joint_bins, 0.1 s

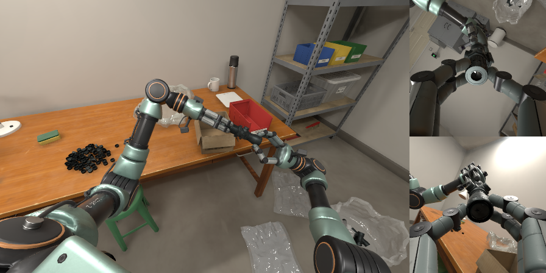R joints 47 -8 37 111 -100 -31, 582 48 999, -22 86 46, 90 1 43, 25, tips 0 -20 144, 12 22 146, -12 21 146. L joints 36 26 103 88 -94 -95, 554 157 1053, 23 -88 -42, 75 44 -50, 20, tips 0 19 144, 12 -17 146, -12 -18 146. Torso joints 602. Head 25 40. Camera 131 37 1373, 69 32 -65, 42 -91 0

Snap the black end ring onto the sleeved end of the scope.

128 128 128 128 128 128 19 128 128 128 128 128 128 128 128 128 128 130 128 130 129 128 10 128 130 130 128 126 129 128 126 129 128 128 128
